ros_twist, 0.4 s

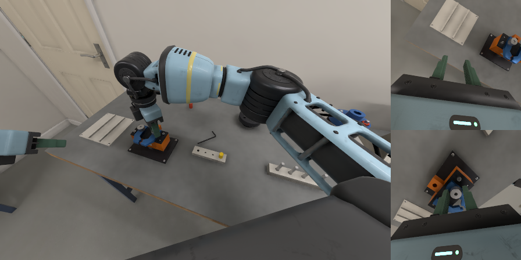R 534 46 106, -1 1 -100, -94 -35 0, 31. L 498 313 160, 57 -15 -81, -26 -97 -1, 38. Base. Head -14 47. Camera 193 -19 446, 66 -16 -73, -24 -97 0

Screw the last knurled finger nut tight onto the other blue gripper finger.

right_twist: {linear: {x: 0.000, y: -0.001, z: 0.000}, angular: {x: 0.01, y: -0.02, z: 1.94}}
right_gripper: {position: 0.031}
left_twist: {linear: {x: 0.000, y: 0.000, z: 0.000}, angular: {x: 0.00, y: 0.00, z: 0.00}}
left_gripper: {position: 0.038}
cmd_vel: {linear: {x: 0.000, y: 0.000}, angular: {z: 0.000}}
head: {pan: 0.00, tilt: 0.00}
